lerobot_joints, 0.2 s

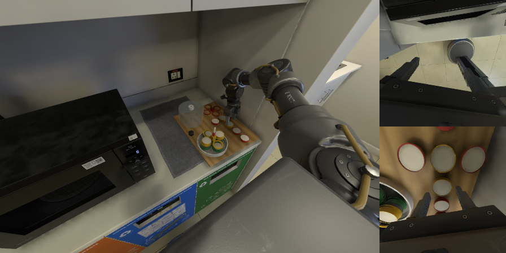R joints 91 49 -128 54 -67 21 -95, 519 -599 981, -12 -3 -99, 23 -97 0, 62. L joints 154 50 -123 136 -76 41 149, 350 330 1313, 0 0 -100, -34 -94 0, 110. Torso joints 886. Base. Head -32 46. Camera 119 -43 1583, 59 -37 -72, -53 -85 0
{"right_j1.pos": 91.4, "right_j2.pos": 48.8, "right_j3.pos": -128.0, "right_j4.pos": 53.9, "right_j5.pos": -66.6, "right_j6.pos": 20.9, "right_j7.pos": -94.9, "right_grip.pos": 56, "left_j1.pos": 154.1, "left_j2.pos": 49.8, "left_j3.pos": -122.8, "left_j4.pos": 136.0, "left_j5.pos": -76.0, "left_j6.pos": 40.5, "left_j7.pos": 149.5, "left_grip.pos": 100, "t1.pos": 886.1, "forward.pos": 0.0, "left.pos": 0.0, "turn_left.pos": 0.0, "pan.pos": -31.9, "tilt.pos": 46.0}

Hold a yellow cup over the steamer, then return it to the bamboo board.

{"right_j1.pos": 91.2, "right_j2.pos": 48.7, "right_j3.pos": -128.0, "right_j4.pos": 53.8, "right_j5.pos": -66.4, "right_j6.pos": 20.9, "right_j7.pos": -94.9, "right_grip.pos": 56, "left_j1.pos": 154.1, "left_j2.pos": 49.8, "left_j3.pos": -122.8, "left_j4.pos": 136.0, "left_j5.pos": -76.0, "left_j6.pos": 40.5, "left_j7.pos": 149.5, "left_grip.pos": 100, "t1.pos": 886.1, "forward.pos": 0.0, "left.pos": 0.0, "turn_left.pos": 0.0, "pan.pos": -31.9, "tilt.pos": 46.0}
